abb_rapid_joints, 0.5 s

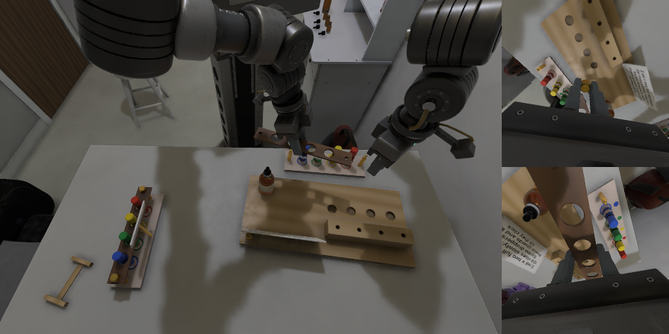R joints 96 15 -113 121 -57 -23 146, 454 -56 179, 24 24 -94, -70 72 0, 39. L joints 100 -4 -115 60 -72 21 -11, 611 39 228, 0 0 -100, 25 -97 0, 16. Torso joints 788. Base. Camera 754 -325 666, -50 21 -84, 41 91 -1
T_ROB_R: MoveAbsJ [95.8,15.4,-113.1,120.8,-57.4,-22.7,146.0], vmax, fine, tool0;
T_ROB_R: g_MoveTo 38.8;
T_ROB_L: MoveAbsJ [99.7,-4.2,-115.1,59.6,-72.2,21.3,-10.8], vmax, fine, tool0;
T_ROB_L: g_MoveTo 16.0;
Set_torso [788.2];
Set_base [0.0,0.0,0.0];

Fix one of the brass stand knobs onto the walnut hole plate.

T_ROB_R: MoveAbsJ [95.8,15.6,-113.1,120.9,-57.3,-22.8,146.0], vmax, fine, tool0;
T_ROB_R: g_MoveTo 0.0;
T_ROB_L: MoveAbsJ [99.7,-4.4,-115.1,59.5,-72.3,21.3,-10.7], vmax, fine, tool0;
T_ROB_L: g_MoveTo 0.0;
Set_base [0.0,0.0,13.5];
